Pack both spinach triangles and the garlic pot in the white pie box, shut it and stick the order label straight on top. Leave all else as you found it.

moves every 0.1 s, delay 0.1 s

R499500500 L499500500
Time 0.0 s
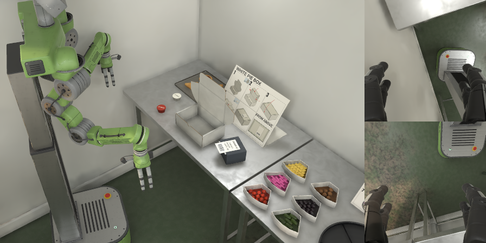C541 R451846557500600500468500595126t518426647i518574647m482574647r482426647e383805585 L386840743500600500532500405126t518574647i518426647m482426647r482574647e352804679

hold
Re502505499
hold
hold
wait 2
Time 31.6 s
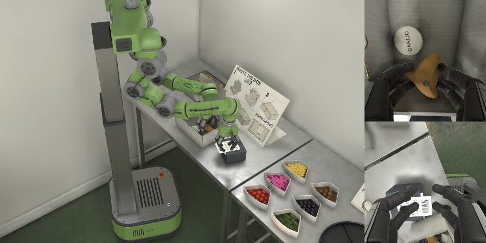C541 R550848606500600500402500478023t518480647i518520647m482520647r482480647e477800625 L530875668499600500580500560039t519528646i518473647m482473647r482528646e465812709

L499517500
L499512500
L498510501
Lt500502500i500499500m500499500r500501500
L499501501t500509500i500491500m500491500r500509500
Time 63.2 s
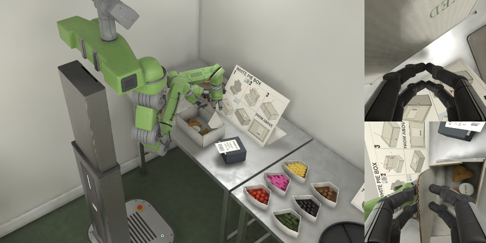C541 R526825665555573541441568457011t518486647i518514647m482513647r482487647e466816577 L545862697508600506497494600000t518507646i518494646m482495646r482507646e467790669

R505517504505500493500t500505500i500495500m500494500r500506500
R500507499510500487500t500505500i500495500m500494500r500506500
R496503497514499482500t500501500i500495500m500499499r500503499
R496504496516500478500t500502499i500498499m500496498r500504498
R496505496518500476500t500507497i500492496m500488495r500511495 Lr500496498
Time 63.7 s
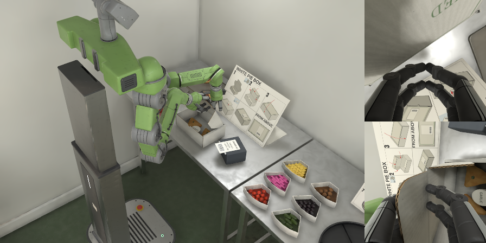C541 R528831667568554550457584468002t518491647i518508647m482509648r482491648e463819568 L545862697509599506497494600000t518507646i518494646m482494646r482507646e466790669

R495505497519500475500t500512494i500484492m500481491r500518491
R495506498518499475500t500514493i500480489m500477488r500521489
R496506500518499475500m500477488
R497507500518499475500i500481490r500520490
R497507500519499475500
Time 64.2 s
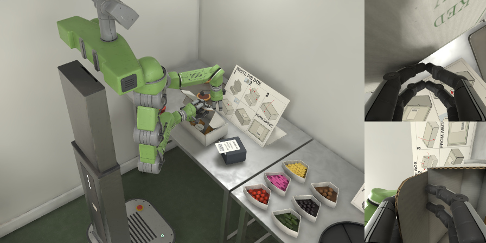C541 R527834666581504559497600497000t518493646i518507646m482508647r482493647e460821554 L545862697509599506497494600000t518507646i518494646m482495646r482507646e467790669

R497506500519500475500m500479490 Li500503499
R498504502518500475500 Lr500497499
R498502502516499479500
R499501502512499485500 Lm500503498
R499498500503500496500
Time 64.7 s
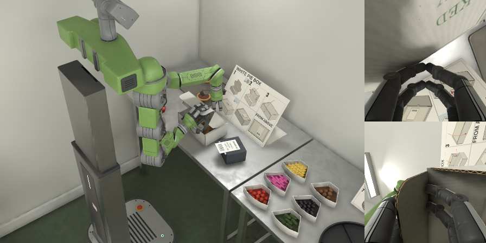C541 R526836666573460555533591524000t518493646i518507646m482507647r482493647e463824567 L545862697509599506497494600000t518507646i518494646m482495646r482507646e467790669

R499494499495501507500t500510495i500486493m500484492r500516492
R499491497489501515500t500503499i500495498m500494498r500505498
R499490497486501520500t500499500i500501500m500501500r500499500
R499490498484500522500t500499500i500501500m500501500r500499500
R498490500484500522500t500498500i500501500m500501500r500498500
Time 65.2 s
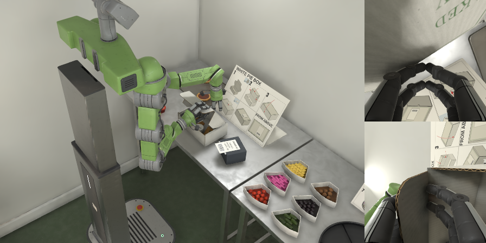C541 R527834666580482558515598510002t518491647i518509646m482509647r482491647e461823559 L545862697509599506497494600000t518507646i518494646m482494646r482507646e466790669

R494490498487499518500t500498500i500501500m500501500r500498500 Lm500504499
R488489494489499514500t500495500i500504500m500504499r500494500 Lt500498499
R484486489489500515500i500505500 Lr500496498
R481482486487501518500t500504500i500497500m500495500r500505500
R480481484486500519500t500505500m500495500r500506500
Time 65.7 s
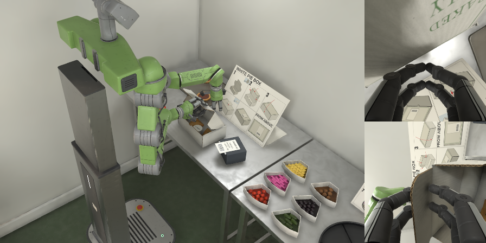C541 R522829663579521558483598488011t518487647i518514647m482513647r482486647e460820550 L545863697509599506497494600000t518507646i518494646m482494646r482507646e467790669

R480482485486500518500t500505500m500495500r500507499
R482482486488500515500t500505500i500494500m500494500r500506499
R484484487490500512500t500503500i500499500m500499500r500502499
R488488490493500508500t500504498i500491496m500492496r500509496
R492492494496500505500t500508495i500483491m500486492r500515492
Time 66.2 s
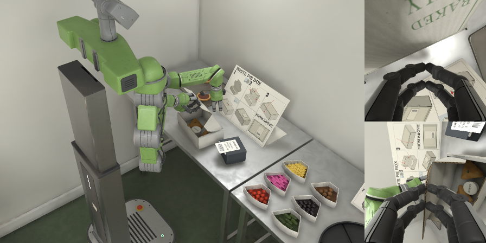C541 R512821655568553551458585469001t518494647i518511648m482507647r482493647e461817552 L545863697509599506497494600000t518507646i518494646m482494646r482507646e467790669

Rt500512493i500478489m500481490r500519490
Ri500479489
Rt500510495
Rm500484491
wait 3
L498499501m500503498
R499500499499500500500 Lr500497498
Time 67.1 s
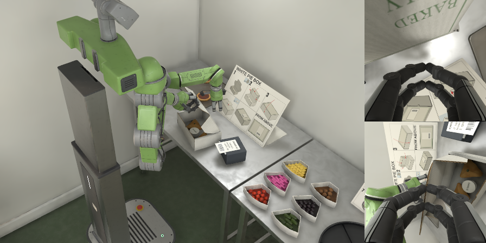C541 R511819654566556550455583467000t518495645i518509647m482504645r482494646e461817553 L545862697509599506497494600000t518507646i518494646m482494646r482507646e467790669

hold
Lr500497499
hold
Rt500505497i500489495m500492496r500510495
Rt500501500i500499500m500499500r500501500
Rt500499500i500501500m500501500r500499500
Rt500499500i500502500m500501500r500498500
Rt500498499i500502499m500502499r500498499
Rt500498500i500503500r500498500
Rt500493500i500506500m500507500r500494500
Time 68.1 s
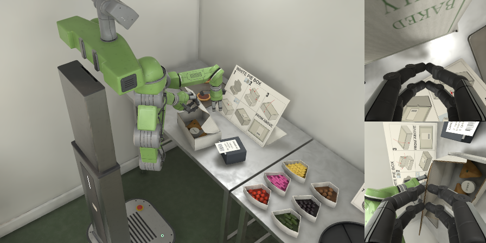C541 R511820654566556550455583466003t518492646i518512647m482507645r482491646e461817554 L545862697509599506497494600000t518507646i518494646m482494646r482507646e466790669

Rt500493501i500504500m500507501
Rm500506501r500495500
hold
R497498499t500499500
R495496497i500499500m500501500
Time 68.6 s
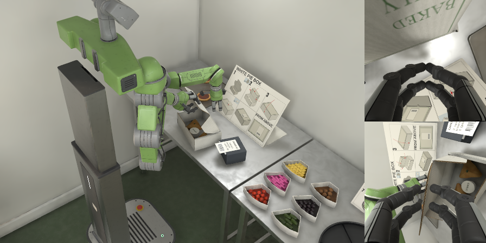C541 R511820654566556550455583466015t518485646i518516647m482514646r482485646e461817554 L545862697509599506497494600000t518507646i518494646m482494646r482507646e466790669

R494495496
R494495496
R495496497 Lm500504499
R497498498
hold
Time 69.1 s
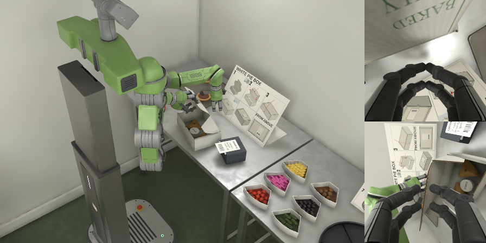C541 R509818652566556550455583466014t518485646i518515647m482515646r482485646e462817553 L545862697509599506497494600000t518507646i518494646m482494646r482507646e466790669

hold
hold
B499504495
B498515481
B496529463
B495542448
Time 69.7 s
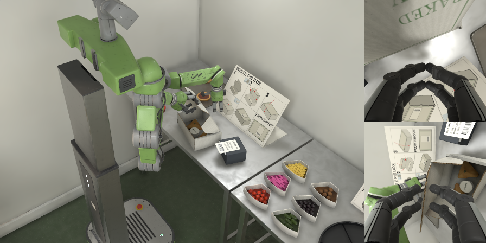C541 R509818651568556547454583468014t518485646i518515647m482515646r482485646e459816553 L546863695509599506501494600000t518507646i518494646m482495646r482508646e466790669

B494548440
B494547441
B495539451
B496526467
B499511486
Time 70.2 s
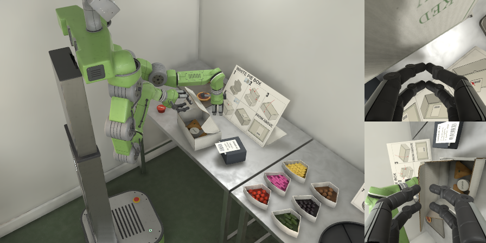C541 R501817652576556533449583477014t518485646i518515647m482515646r482485646e435816563 L546862687510599503520495598000t518507646i518494646m482495646r482508646e465790676

hold
hold
hold
hold
R495498504 L496498503
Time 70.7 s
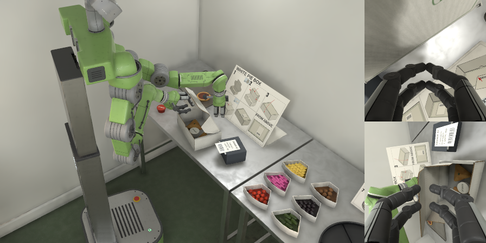C541 R503818649576556532448583478014t518485646i518515647m482515646r482485646e433816564 L548863684510599504521494598000t518507646i518494646m482495646r482508646e465790676

hold
hold
hold
hold
R500500499i500499499 L499499498t500497499
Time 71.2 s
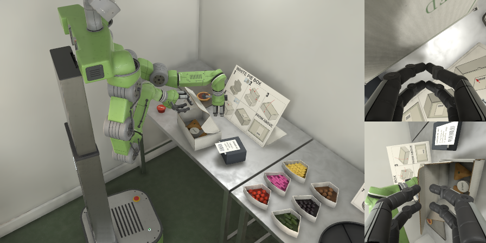C541 R502818650576556532448583478014t518485646i518515647m482515646r482485646e432816565 L548863685510599504521494598000t518507646i518494646m482495646r482508646e465790676

R504500503t500504500i500495499m500496500r500504500 L496500496
R509500506i500495500 L493502493
R513501508500501500500t500504500r500504500 L492503492500501500500
R515501508t500504500i500496500m500496500r500505500 L494502492
R513503507t500504500i500495500m500496500
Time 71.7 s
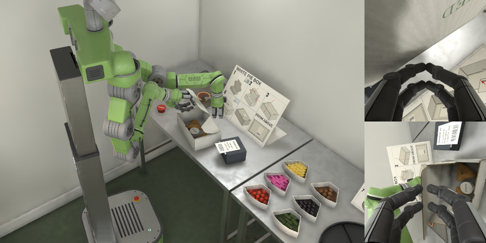C541 R507818653576556532448583479005t518489646i518511647m482511646r482489646e433817568 L546863682510599504522494597000t518507646i518494646m482495646r482508646e463793675

R510504505t500504500i500495500m500496500r500505500
R506505503t500504500i500496500m500496500r500505500 L500499498
R501504501t500504500i500497500m500496500 L500499495
R492510497t500505498i500492496m500493497r500508496 L499499492
R484517494i500492496 L497499491
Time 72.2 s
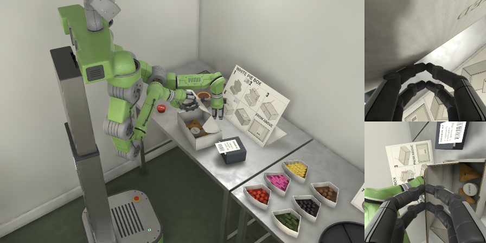C541 R511820654577556532448583479000t518495647i518506647m482506647r482494647e434818572 L546864680510599504522494597000t518507646i518494646m482495646r482508646e463793674

R481525493t500506497i500490496m500492496r500508496 L496499492
R481530492r500508497 L495498494t500498498
R484534494r500509497 L495496494
R488536496m500493497r500508497 L494495492
R492537498m500492497 L494494490t500497499i500501499
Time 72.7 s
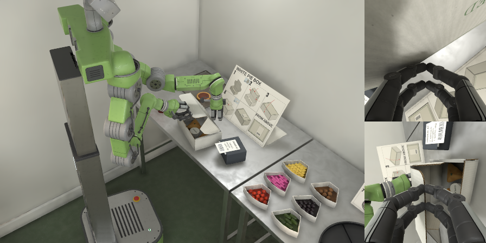C541 R502835651577556532448583479000t518495646i518504646m482506646r482494646e431817561 L544862676510599504522494597000t518508646i518495646m482495646r482508646e461794673

R496536499 L493495490
R500534500 L492495492t500497499
R503533502 L491495494
R506529503 L489494495
R507526503i500490495m500491496r500509496 L487493495
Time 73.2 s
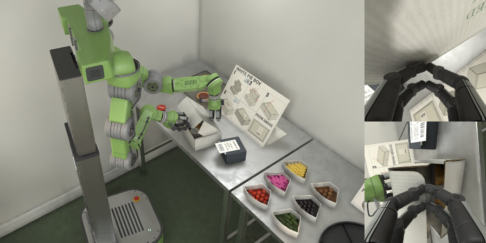C541 R502853651577556531448583479000t519495646i518505647m482506646r482495646e431818557 L541859672510599504522494597000t518508646i518495645m482495646r482508646e458797671

R509523504t500507497i500488495m500489496r500511496 L485493494t500498499
R510521505t500508497i500486494m500488495r500512495 L484493494
R511513505t500509496i500485493m500487494r500513494 L485495495
R509506504t500510496i500483492m500486493r500515493 L487497495
Rt500511495i500482491m500484492r500516492 L490503496
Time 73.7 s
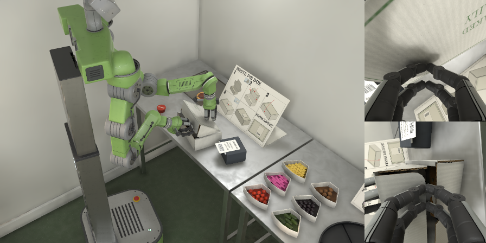C541 R507862653577556531448583479000t518495646i518506648m482506646r482495647e430820562 L534856670510599504522494597000t518508646i518496645m482495646r482508646e452801669

R499500500t500511494i500481489m500483491r500517491 L492509497
R495499499t500512494i500479489m500482491r500518491 L492513498i500499500
R494499498t500513493i500478488m500480490r500519490 L492513498
Rt500514493i500477487m500479489r500520489 L494510499i500498501
Rt500515492i500476486m500478488r500521488 L495507500500500501500
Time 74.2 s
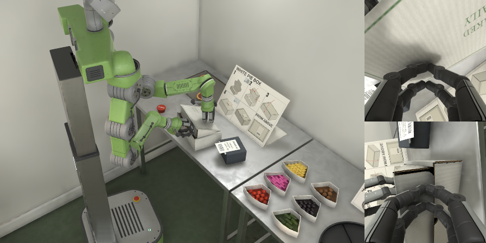C541 R506863652576556531448583479000t518496646i518506647m482506646r482496646e430820561 L532858668510599504522494597000t518509646i518497643m482495646r482508646e449803669

Ri500475485m500477487r500522487 Lt500487493i500512494m500518490r500481490
Rt500516491i500473484m500476486r500523486 Lt500476486i500526483m500532478r500468479
R498497501t500517491i500472484m500474485r500524486 L496505501t500472483i500531478m500537472r500463473
R492496498t500518490i500471483m500473484r500525485 L496506503t500480489i500522486m500527482r500473482
R484495495i500470481m500472483r500526483 L496508505t501496497i500503498m500506495r500492495
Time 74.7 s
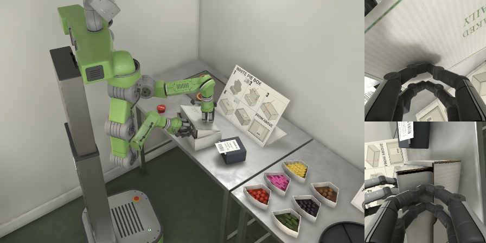C541 R505863652576556531448583479000t518496646i518506647m482506646r482496646e430820561 L532859668510599504522494597000t518507645i518498643m482496645r482506645e449803669

R478494492t500519489i500469480m500471482r500528483 L496510504t501507501i500489503m500490501r500508501
R477493490 L496509502t501508502i500488504m500489502r500509502
R488490485501501498500t500511493i500478487m500480488r500519489 L496510501t500507502
R503488479502502496500t500496498i500497496m500499497r500500497 L497510500i500488504m500496501
R517486468502503493500t500486500i500511499m500512500r500487500 L498508500t500503501i500488504
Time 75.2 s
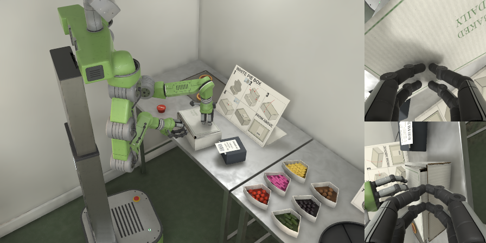C541 R498859646578555531449584480000t518495646i518505647m482506646r482495646e431817553 L530863669509599504522494597005t519513646i518492644m482486647r482514646e448805669

R526486459503504490500t500487501i500514500m500513501r500486501 L498506500t500503501i500489504
R535495460503504490500 Li500490504
R543508465503504490500 L498501500t500506501i500487503m500497500r500503500
R548518473503504491500 L499493501t500507501i500485503m500496500r500504500
R548525479503503492500 L499483503t500504500i500485503
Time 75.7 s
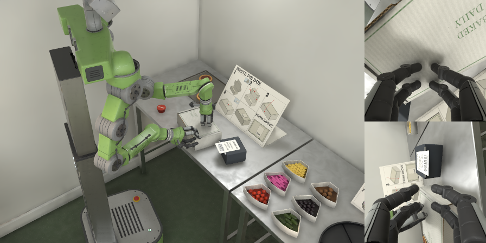C541 R516857627587540528462592487021t518481646i518519646m482518647r482481647e416814549 L530864669509600504522494597018t518518647i518484646m482484646r482516647e447805669

R544525484502503493500 L496476514500498500500t500500499i500496501
R537521488501502495500 L491477527499496502500t500498499i500505499
R526514494501502497500 L487484540498495504500t500498500i500507498
R517508499 L485493547498494505500i500506498
R509503502 L484497549498493505500i500503499
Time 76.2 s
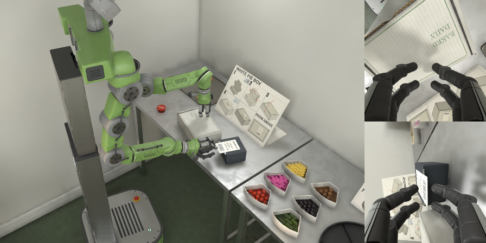C541 R535867621591531526470595492022t518481647i518519646m482519647r482481647e416819566 L526855682506600502517497599024t518519646i518479647m482482646r482518647e446804673

L485498544498494504500
L489498533499496503500
L493499521500497502500
L496499509
L498499502
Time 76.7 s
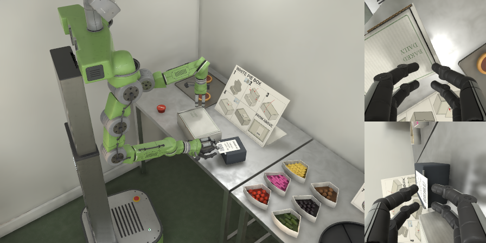C541 R537868621592531526470595492022t518481647i518519646m482519647r482481647e418820568 L521854699500600500508500600021t518518647i518481646m482482646r482518647e446802682

hold
hold
R505502503
R511504506
R514504507
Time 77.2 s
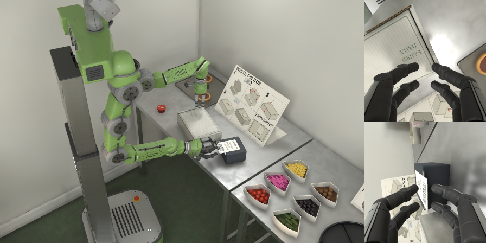C541 R538868622592531526470595492022t518481647i518519646m482519647r482481647e419820568 L520854699500600500508500600021t518518647i518481646m482482646r482518647e446802682

R512503506t500503500i500498500m500497500r500503500
R506502503t500505500i500495500m500495500r500505500
Rt500505500m500495500r500505500
R499499500t500505500i500495500m500495500r500505500
Rt500505500i500495500m500495500r500505500
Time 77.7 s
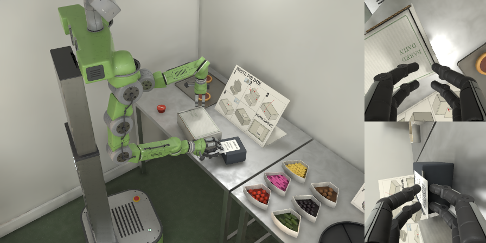C541 R543870624592531526470595492013t518486647i518515646m482514647r482486647e423822571 L521854699500600500508500600021t518518647i518481646m482482646r482518647e446802682

Rt500505500i500495500m500495500r500505500
Rt500505500i500495500m500495500r500505500
Rt500505500i500495500m500495500r500505500
R499499500t500504500i500495500m500495500r500505500
R499493500t500501499i500499499m500498499r500502499
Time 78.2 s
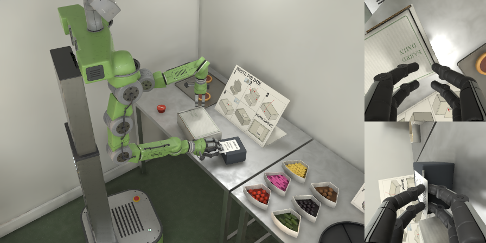C541 R543870624591531526470595492000t518493647i518509647m482508647r482492647e423822571 L521854699500600500508500600021t518518647i518481646m482482646r482518647e446802682

R500486500t500505497i500492496m500491496r500508496
R501481500t500510495i500485493m500484492r500515492
R500479500t500513493i500482490m500480489r500519489
R500477500i500483491m500482490r500518490
R501475500t500512494
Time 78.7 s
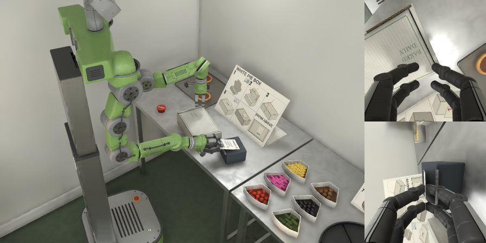C541 R543862624591531526470595492000t518495646i518506646m482505646r482494646e422821571 L521854699500600500508500600021t518518647i518481646m482482646r482518647e446802682

R502471500
R500469502
R494477510500499501500
R487487520499498503500
R479491531499498504500
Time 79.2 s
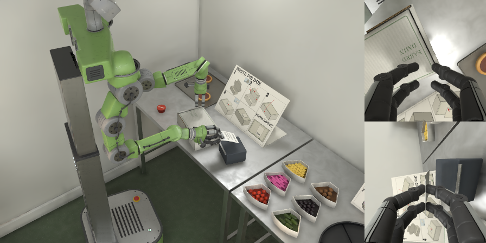C541 R542849627591533527469595491000t518495646i518506646m482505646r482494646e421818569 L521854699500600500508500600021t518518647i518481646m482482646r482518647e446802682

R473490539499497504500
R470491543499497504500
R469493545498497504500
R469495545498497504500
R470498542498496505500
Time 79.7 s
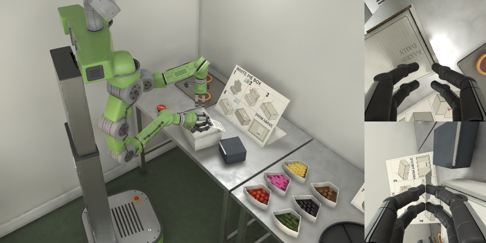C541 R528845648587540529462592487000t518495646i518506646m482505646r482494646e427818567 L521854699500600500508500600021t518518647i518481646m482482646r482518647e446802682

R475501537498496505500
R480504531498497506500
R484504526498497505500
R488504520499498505500
R493503510
